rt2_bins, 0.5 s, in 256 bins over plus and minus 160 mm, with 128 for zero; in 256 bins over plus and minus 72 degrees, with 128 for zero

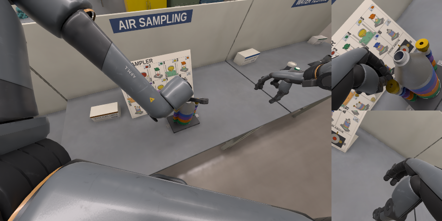R 544 -341 237, 0 0 -100, 93 37 0, 65, tips 17 6 123, 27 88 125, 6 88 125, -13 41 67. L 453 36 172, 1 1 -100, -98 -20 -2, 0, tips 12 -57 117, 24 -55 123, 6 -61 127, -14 -43 56. Base. Camera 125 17 584, 57 11 -82, 20 -98 0

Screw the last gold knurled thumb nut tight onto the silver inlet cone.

0 128 128 128 128 128 128 81 128 128 128 128 128 128 128 128 128 128 128 128 136 134 151 128 128 128 163 124 171 143 131 103 134 128 99 137 128 130 136 128 128 128
